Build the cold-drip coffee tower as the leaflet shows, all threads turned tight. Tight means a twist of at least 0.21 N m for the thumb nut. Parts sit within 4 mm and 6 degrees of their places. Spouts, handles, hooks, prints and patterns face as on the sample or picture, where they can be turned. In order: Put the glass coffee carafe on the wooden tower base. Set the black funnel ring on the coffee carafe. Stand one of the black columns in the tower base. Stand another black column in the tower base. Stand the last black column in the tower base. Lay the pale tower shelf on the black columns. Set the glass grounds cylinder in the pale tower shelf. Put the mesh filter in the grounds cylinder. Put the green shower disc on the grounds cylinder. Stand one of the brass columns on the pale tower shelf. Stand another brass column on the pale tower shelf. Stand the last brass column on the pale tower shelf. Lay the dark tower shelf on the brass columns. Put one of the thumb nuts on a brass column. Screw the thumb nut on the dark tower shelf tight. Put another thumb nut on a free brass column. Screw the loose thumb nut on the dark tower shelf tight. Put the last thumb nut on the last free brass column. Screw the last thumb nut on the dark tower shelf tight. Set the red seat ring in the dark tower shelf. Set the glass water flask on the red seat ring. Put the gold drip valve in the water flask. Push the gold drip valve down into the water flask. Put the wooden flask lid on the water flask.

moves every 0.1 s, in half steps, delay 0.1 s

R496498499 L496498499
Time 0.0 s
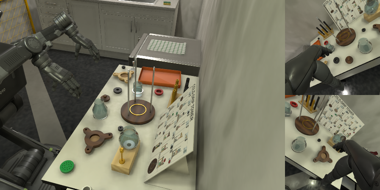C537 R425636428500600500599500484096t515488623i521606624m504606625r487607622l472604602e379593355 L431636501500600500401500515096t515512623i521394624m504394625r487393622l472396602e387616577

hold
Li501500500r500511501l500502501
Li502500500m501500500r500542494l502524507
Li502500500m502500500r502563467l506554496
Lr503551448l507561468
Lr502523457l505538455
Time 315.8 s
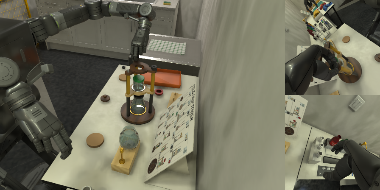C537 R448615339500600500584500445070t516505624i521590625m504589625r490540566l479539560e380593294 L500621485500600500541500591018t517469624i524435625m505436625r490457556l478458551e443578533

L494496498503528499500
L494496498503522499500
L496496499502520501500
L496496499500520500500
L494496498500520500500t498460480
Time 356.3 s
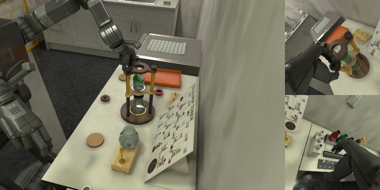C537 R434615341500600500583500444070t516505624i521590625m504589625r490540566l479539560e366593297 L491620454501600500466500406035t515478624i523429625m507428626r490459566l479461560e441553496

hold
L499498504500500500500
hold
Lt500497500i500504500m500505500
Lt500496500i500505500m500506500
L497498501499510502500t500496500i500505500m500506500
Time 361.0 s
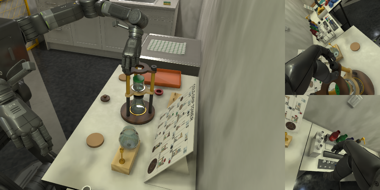C537 R434615341500600500583500444070t516505624i521590625m504589625r490540566l479539560e366593297 L491621455499600501502499600033t514477624i524429625m506428626r490459560l478460555e436570527

L496496499499404497500i500499500r500502504e454458543
L497498497499412497500t501501500
L498498499498420499500r500500502l500500502e469440503
L498498499498424499500r500500502
L497496501500426500500e483442477
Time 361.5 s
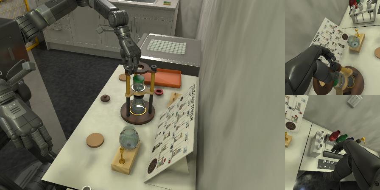C537 R434615341500600500583500444070t516505624i521590625m504589625r490540566l479539560e366593297 L491621455500600500431500572035t515478624i524428625m506428626r490461565l478461559e426556532

L496496499500428500500r500499501e497468480
L498498499500426500500e511494481
L500498500500422500500e523508479
L499500502500408500500e538522467
L500498500500394500500e546518445
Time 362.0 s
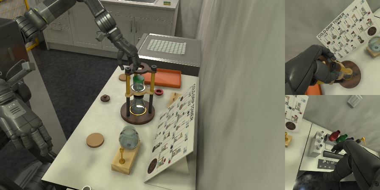C537 R434615341500600500583500444070t516505624i521590625m504589625r490540566l479539560e366593297 L490621455500600500401500511035t515478624i524428625m506428626r490460566l478461560e430554526

L500498500500388500500
L498498499500388500500
L498496499500388500500e534482397
L497498501502392501500
L497498501502404501500
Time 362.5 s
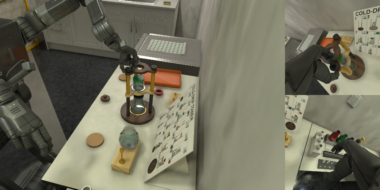C537 R434615341500600500583500444070t516505624i521590625m504589625r490540566l479539560e366593297 L491620455501600500437500422035t515478624i524428625m506428626r490460566l478461560e440553503

L496500500499424502500e514500433
L497498503499456502500
L499496504500486500500
hold
hold
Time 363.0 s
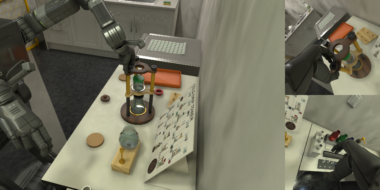C537 R434615341500600500583500444070t516505624i521590625m504589625r490540566l479539560e366593297 L491620454500600500468500405035t515478624i524428625m506428626r490460566l478461560e441553495

Li500501500m500501500
Lt500496500i500505500m500506500
L497500501500506500500
L497500501500530500500i500505500m500505500
L497498503500560500500t500497501i500503500
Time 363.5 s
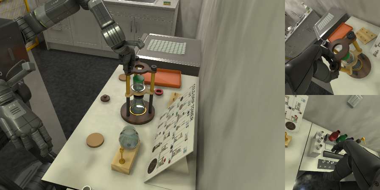C537 R434615341500600500583500444070t516505624i521590625m504589625r490540566l479539560e366593297 L491621454500600500460500408026t515475624i524433625m506434626r490460566l478461560e441553496

L499496504498586499500t500497501e478490571
L499496504498602499500t500498499i499502499m500503498l501500499
L497498503500610500500t500494498i499504499m500505498r500500498l501500498e468508597
L497500503500610500500t500493497r500500497l501500497
L497498501498612499500t499492498i500504499m500504499
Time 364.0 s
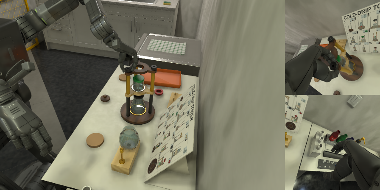C537 R434615341500600500583500444070t516505624i521590625m504589625r490540566l479539560e366593297 L491621454500600501403500474022t516472624i523436625m506436625r490460564l479461558e434554519

L497498501498608499500t499491498i500505499m500505499r500500497l501500497e468542586
L499498502498602499500t499491498r500500497
L499498502498592499500t499489497i499506498m500507498l500500498
L499498502500584500500r500500497l500500498
L499498502500584500500t499490498i499505499l500500498
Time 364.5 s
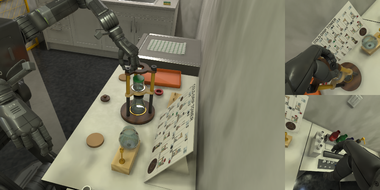C537 R434615341500600500583500444070t516505624i521590625m504589625r490540566l479539560e366593297 L491621455500600501419500558021t516472624i524436625m506436625r491460560l479461554e428564535

L499498502499584502500e513562511
L499498502497586501500m500506498r499499498l500499498e524572498
L499498502499588502500t498492498i500504499m500504499
L499498502499594502500t498495499i500503499m500503499l500499499
L499498502499604502500t497497499i500502499r500498500l500499500
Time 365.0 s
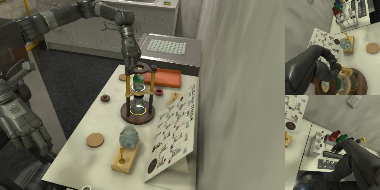C537 R434615341500600500583500444070t516505624i521590625m504589625r490540566l479539560e366593297 L491620455501600501484499599022t516472624i524436625m507436626r490459557l479460552e434578532

L499498502499610502500t497498499m500503499r500499501l500499501
L499498502499612502500t498499499m500503499r500500503l500500502e556506401
L497498501501612503500t498498499l501501503
L497498501502612501500t499494499i499505499m500504499
L496498500500604500500t500493499i499506499m500505499r500499499l501500500
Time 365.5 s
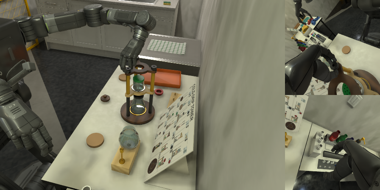C537 R434615341500600500583500444070t516505624i521590625m504589625r490540566l479539560e366593297 L491621454501600500575499567022t514472624i524435625m507436626r490459560l479460555e447581508

L495498502499578502500t501492498i499507498m500505498r500499498l500499498e517482414
L497500503502556501500r500499497e505458434
L499498504503544499500t501496499i499503499m500502499l500499498e497448444
L498498506500526500500t501497500m500501500l500500499
Lt501495499i499504499m500502499r500500501l500500501
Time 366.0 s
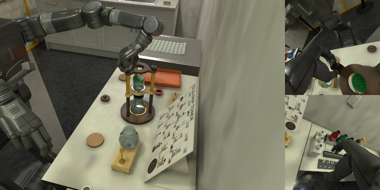C537 R434615341500600500583500444070t516505624i521590625m504589625r490540566l479539560e366593297 L491620454500600500598500522022t515473624i524435625m507437625r490458557l478459552e449573492

Lt501493499i499505499m499503499r500500501l500500501
L499498504t501494499
L499498504r500500499
Lt501498499i500502499m500501499
Lt500501500i500500499m501500500r500501500
L499500504500480500500t500501500i500499500m501499500r500500501e497496514
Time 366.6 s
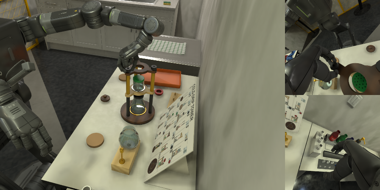C537 R434615341500600500583500444070t516505624i521590625m504589625r490540566l479539560e366593297 L491620454500600500598500522023t514473624i524435625m506436625r490458558l478459553e449573491

L499500504500450500500t500502500i500498500m500498500
L498498506500422500500t500502500i500498500m500498500
L497498503500404500500t500504500i500497500m500497500
L497498503499392497500i500496500m500493499r500500502l500500502
L497498501499388497500t501502500r500501505l500500503
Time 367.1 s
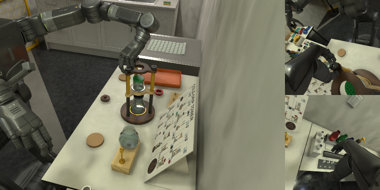C537 R434615341500600500583500444070t516505624i521590625m504589625r490540566l479539560e366593297 L491621455500600501561499579031t514477624i524431625m506431625r490458559l478459553e444571512

L498496499498388499500i500498500m500496500l501502504e446480601
L496496499498388499500m500500501r500501504
L496496499498392499500m500501500l500500502e443462567
L497496497496402499500m500501500r500500502l500500502
L497494497496410499500
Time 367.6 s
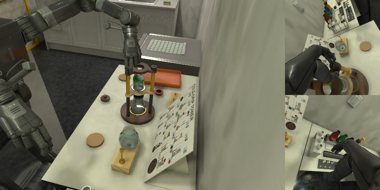C537 R434615341500600500583500444070t516505624i521590625m504589625r490540566l479539560e366593297 L491621455499600501469499595034t515478624i524429625m506428625r490459565l478460558e430563531

L496496499498420499500r500500501e467432498
L496496499500426500500
L498496499500428500500
L498498499500430500500e486438458
L498498499500432500500e497466467
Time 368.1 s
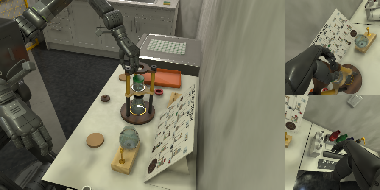C537 R434615341500600500583500444070t516505624i521590625m504589625r490540566l479539560e366593297 L491621455499600500416499554034t515478624i524429625m506428625r490460566l479460559e424545525

L498498499500430500500e508488473
L499498502500418500500e523506472
L499498502500402500500e540524466
L500498500501392498500e556538452
L500498500501388498500e561544439
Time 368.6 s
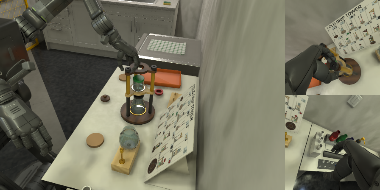C537 R434615341500600500583500444070t516505624i521590625m504589625r490540566l479539560e366593297 L490621455500600500402500479034t515478624i524429625m506428625r490460566l479460559e431548517

L500498500500386500500
L498500499499388502500
L496500499499400502500
L496498500500414500500
L497498503502444501500
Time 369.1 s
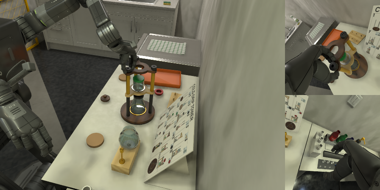C537 R434615341500600500583500444070t516505624i521590625m504589625r490540566l479539560e366593297 L491621454501600500458500409034t515478624i524429625m506428625r490460566l479460559e441553498

hold
hold
hold
L497498501498500499500
hold
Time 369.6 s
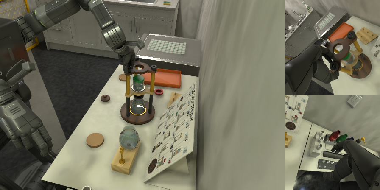C537 R434615341500600500583500444070t516505624i521590625m504589625r490540566l479539560e366593297 L490621454500600500468500405034t515478624i524429625m506428625r490460566l479460559e442553495

L499498502
Lt500497500i500503500m500504500
Lt500496500i500504500m500505500
L499498504500510500500i500504500m500505500
L499498504500536500500t500497500i500504500m500504500e490488522
L497498503500566500500t500500501i500501500m500501500
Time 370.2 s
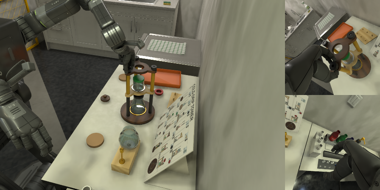C537 R434615341500600500583500444070t516505624i521590625m504589625r490540566l479539560e366593297 L491621454500600500463500407026t515474624i524433625m506433625r490460566l479460559e441553497

L497498503500590500500t500497500i500501500m500502499
L497498503500606500500t500492498i499503499m500504498r500500497l500500498e473502590
L499498504498610499500t501488497i499505499m500506498
L499498502500610500500t500491497i499504499m500505498r500500497l501500497
L499498502500610500500t499491497r500500497e465534594
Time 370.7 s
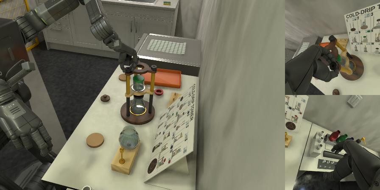C537 R434615341500600500583500444070t516505624i521590625m504589625r490540566l479539560e366593297 L491621455500600500405500468022t517472624i523435625m506435625r490460563l478460557e434555520

L497498501498610499500i500503499l501499498
L497496501498600499500t498489498i500505499m500506499r500500497l500499498
L499496502498588499500r500500497l500500498
L499496502500584500500m500507498l500500498
L499498502500582500500r500499497l500499498
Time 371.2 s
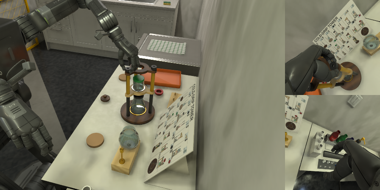C537 R434615341500600500583500444070t516505624i521590625m504589625r490540566l479539560e366593297 L491621455500600500416500555021t517472624i524436625m506435625r490460559l479460554e428565535

L500498500499584502500t498494498i500502499m500504498l500499498e517564506
L499498502499588502500t497496499i500501500m500503499
L499498502499590502500t497497499i499500500m500502499r499499500
L499498502500598500500t497496499i500501500m500503499r499499501l500500501
L499498502499604502500
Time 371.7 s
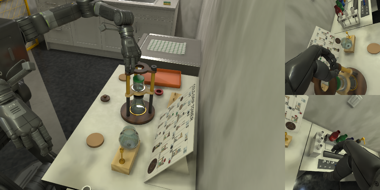C537 R434615341500600500583500444070t516505624i521590625m504589625r490540566l479539560e366593297 L491621455500600501479499598023t516472624i524435625m507435625r490458557l478459552e435578531

L498498499499610502500i500503499
L498498499499612502500t498495499i499504499m500505499
L497498501501612503500e548500388
L496498500501614503500m499505498
L496498500502600501500r500500499
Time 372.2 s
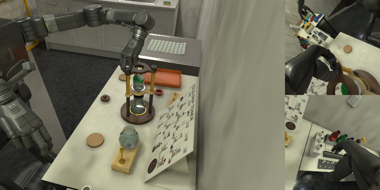C537 R434615341500600500583500444070t516505624i521590625m504589625r490540566l479539560e366593297 L491621455501600500570500572022t516471624i524434625m507435626r490458558l478459553e447580507

L496498500502574501500t498496499m500504498e518480417
L496498500502556501500t498496499i500503499e505456434
L497498501502540501500r500500501e499450444
L499496504502522501500
hold
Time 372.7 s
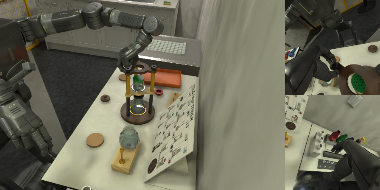C537 R434615341500600500583500444070t516505624i521590625m504589625r490540566l479539560e366593297 L491621454500600500597500523023t515472624i524435625m506435625r490458558l478459553e449573492

hold
hold
L497498501t499497499i500502500m500503499
L497498501500494500500t500499500i500501500m500501500
L497498501500470500500t500501500i500499500m500499500
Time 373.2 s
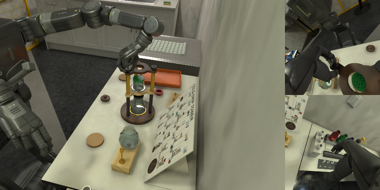C537 R434615341500600500583500444070t516505624i521590625m504589625r490540566l479539560e366593297 L491621454500600500597500524023t515473624i524435625m507435625r490458558l478459553e449573492

L499500504500440500500t500502500i500498500m500498500e491492554
L499500504500414500500t500502500i500497500m500498500
L497500503500398500500t500503500i500497500m500497500
L497496503498392499500t500504500i500496500m500496500
L497496503498388499500r500500502l501502502
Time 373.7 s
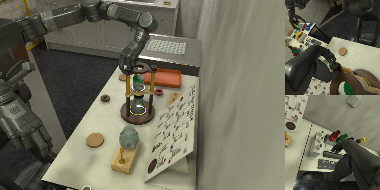C537 R434615341500600500583500444070t516505624i521590625m504589625r490540566l479539560e366593297 L491621455500600501555499584031t515476624i524430625m507430625r490458558l478459553e443571514

L497496501498386499500i499498500l501502503
L498496499499388497500l500501502e442472581
L496496499499396497500r500500502l500500502
L496496499498406499500l500500502e453450536
L498498499498414499500r500500502
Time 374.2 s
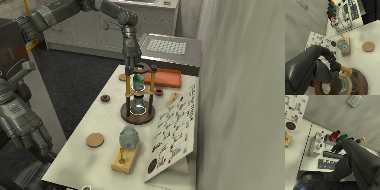C537 R434615341500600500583500444070t516505624i521590625m504589625r490540566l479539560e366593297 L491621455500600501463499593035t515478624i523428625m507429625r490458562l478461556e430563532

L498498499498420499500r500500502l500500502e468426488
L497498497500424500500r500500502
L496496499500428500500r500500502l501500502e481422454
L498496499500430500500e491448460
L499496502500430500500r500501501e502474471
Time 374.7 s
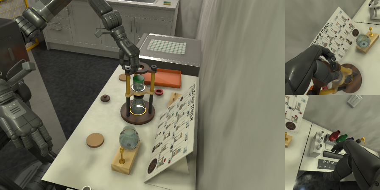C537 R434615341500600500583500444070t516505624i521590625m504589625r490540566l479539560e366593297 L490621455499600500413499549035t515478624i523428625m507429625r490458565l479461559e424545525

L499498502500426500500r500501501e516498474
L500500500500412500500e531514469
L500498500500396500500r500501501e548532458
L500496500501390498500e558544447
L500498500500386500500e557538432
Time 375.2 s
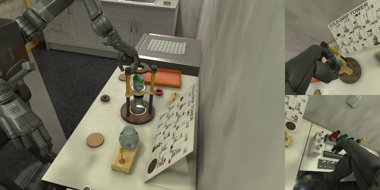C537 R434615341500600500583500444070t516505624i521590625m504589625r490540566l479539560e366593297 L491621455500600500405500469035t515478624i523428625m507429625r490460566l479461559e433549516

L499500502500386500500
L497500501500390500500
L496498500502406501500
L496498500499428502500
L496498500499460502500e508504467
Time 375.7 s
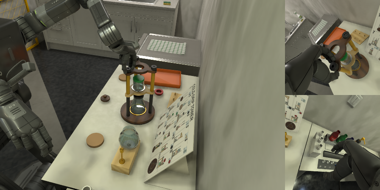C537 R434615341500600500583500444070t516505624i521590625m504589625r490540566l479539560e366593297 L491621454500600500463500407035t515478624i523428625m507429625r490460566l479461559e442553497

hold
L499498504
hold
hold
hold
Lt500496500i500504500m500504500
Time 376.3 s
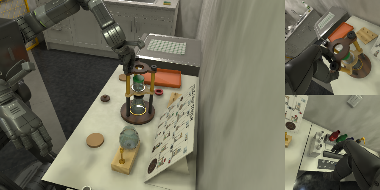C537 R434615341500600500583500444070t516505624i521590625m504589625r490540566l479539560e366593297 L491621454500600500468500405035t515478624i523428625m507429625r490460566l479461559e442553495

L497498501500506500500t500495500i500505500m500505500
L497498503500530500500t500495500i500505500m500505500
L499498504500560500500t500499500i500501500m500501500
L499498504498588499500t501496499i500502500m500502499r500500499e478490571
L499498504498602499500t501491498i500503499m500504498r500500497l500500497
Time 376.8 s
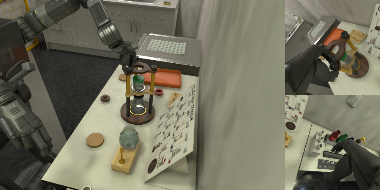C537 R434615341500600500583500444070t516505624i521590625m504589625r490540566l479539560e366593297 L491621454499600500435500424025t515474624i523433625m507434625r490460566l479461559e439552503

L497498503498608499500t501488497i499505499m499505498
L499498504498610499500t499489497r500500497e465522600
L499498504498612499500t499488497i499505499m500506498r500500497l501499498
L499498504501612498500l501499498
L500498504499600497500t498489497r500500497l501499498e473542569
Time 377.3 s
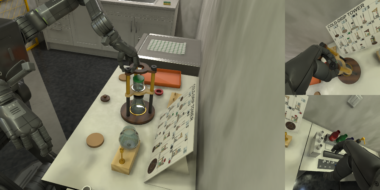C537 R434615341500600500583500444070t516505624i521590625m504589625r490540566l479539560e366593297 L490621454499600501401499514022t517471624i523435625m506435625r490460561l479460555e431559528

L500496504498590499500r500500497l500500498
L501496503498586499500
L501496503498584499500r500499497l500500498
L501496503498584499500e512564513
L501496503497586501500e524572498
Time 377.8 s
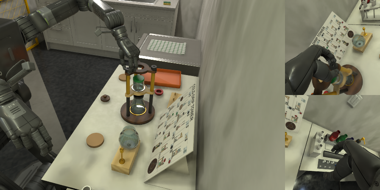C537 R434615341500600500583500444070t516505624i521590625m504589625r490540566l479539560e366593297 L490621455500600501440499580022t517472624i523435625m506435625r490459557l479460552e429570536

L503498503499590502500r500499499l500499499
L502498501499594502500
L502496501500602500500
L502496501497608501500t497489497r499498499
L502498501499612502500e556508401
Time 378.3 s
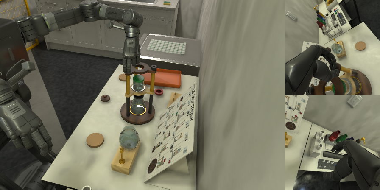C537 R434615341500600500583500444070t516505624i521590625m504589625r490540566l479539560e366593297 L490621455501600501523499597022t517471624i523435625m507435625r490458556l478459551e440581525

L500498500499614502500
L501496498500614500500
L499496497499604502500e535496383
L499496497501578503500e516484410
L497496497502556501500e505462434
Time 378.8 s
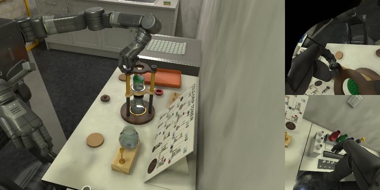C537 R434615341500600500583500444070t516505624i521590625m504589625r490540566l479539560e366593297 L491621455500600500591500542022t516471624i523434625m507434625r490457556l478459551e449580499

L496496499500544500500e499448444
L498496499500526500500
hold
hold
L496496499t498490497i500505498
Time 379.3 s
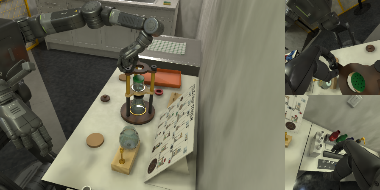C537 R434615341500600500583500444070t516505624i521590625m504589625r490540566l479539560e366593297 L491621455500600500598500522022t516471624i523435625m507434625r490457556l478459551e449573492

Lt499495499i500503499m500503499
L496496499500494500500t501500500i500499500m500499500
L498496499500470500500t500501500
L498496499500440500500t500501500i499498500m500498500e492490550
L497498501500414500500t499502500i500498500m500498500
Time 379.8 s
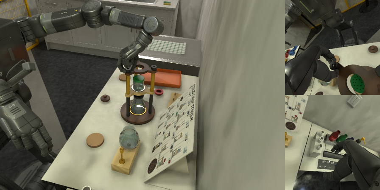C537 R434615341500600500583500444070t516505624i521590625m504589625r490540566l479539560e366593297 L491621454500600500591500542025t516473624i523433625m507433625r490457556l478459551e448572497

L497498503500398500500t499503500i500497500m500496500
L497498503498390499500t500503500i500496500
L497496503498388499500t500503500r500501502l500501502
L497496503498390499500r501503503l500501504
L497498501498390499500t499502500r500501505l500501503e443470579
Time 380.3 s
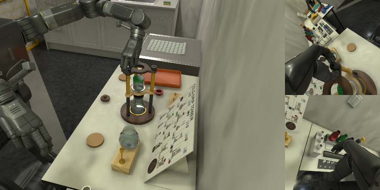C537 R434615341500600500583500444070t516505624i521590625m504589625r490540566l479539560e366593297 L491621455500600501517499599033t516477624i523428625m507429625r490458558l478459553e437569524

L498498499498398499500r500501503l501501505
L498498499498406499500r500500502
L498498499498414499500r500500502l501501504e464442512
L498496499498420499500r500500502l500500502
L496496499500424500500r500500502
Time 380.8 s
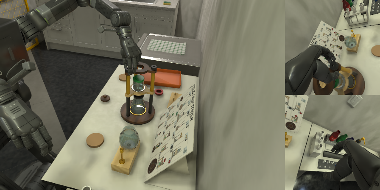C537 R434615341500600500583500444070t516505624i521590625m504589625r490540566l479539560e366593297 L491621455500600500438500579035t515478624i523428625m507429625r490459562l479461559e426556531

L496498499500428500500r500500502l500500501
L498498499500430500500r500500502e489440455
L498496499500430500500r500500502e502472467
L500498500500426500500e513496475
L499498502500410500500e531514469
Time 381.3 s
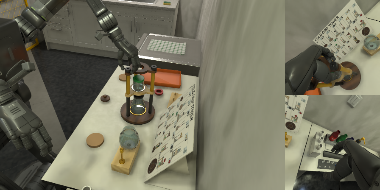C537 R434615341500600500583500444070t516505624i521590625m504589625r490540566l479539560e366593297 L490621455500600500404500527035t515478624i523428625m507429625r490459565l478461560e425544522

L501498503500394500500e549532459
L500496500501388498500e560544447
L500498500500392500500e556538435
L498500499500408500500
L496500499500428500500
